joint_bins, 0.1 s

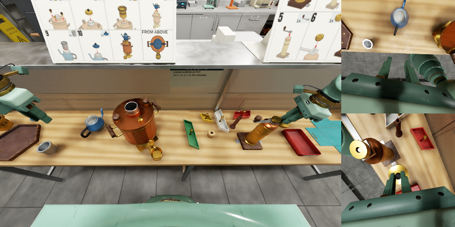R joints 97 80 -101 83 128 -90 -47, 444 -522 183, 5 18 -98, 96 -28 -1, 15. L joints 121 87 -107 113 134 -118 55, 379 450 283, -1 -1 -100, -19 -98 1, 35. Torso joints 324. Base. Head 0 52. Camera 147 0 603, 62 0 -78, 0 -100 0

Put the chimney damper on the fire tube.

136 136 134 143 129 116 154 0 128 128 128 128 128 128 128 81 128 128 128 128 128 128
